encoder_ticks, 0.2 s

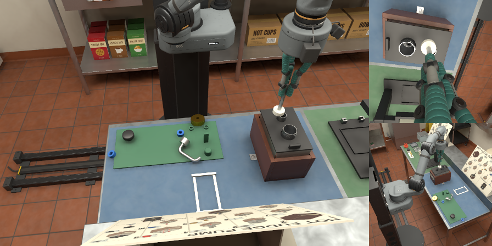R joints 14 -53 37 53 -35 110 40, 544 236 1059, -2 0 -100, -60 -80 1, 8. Torso joints 735. Base. Camera 1081 -63 1571, -66 3 -75, 8 100 -3
2210,1440,2470,2653,1650,3300,2504,8,735,0,0,2048

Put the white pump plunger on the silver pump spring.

2085,1602,2530,2538,1608,3371,2431,0,735,0,0,2048
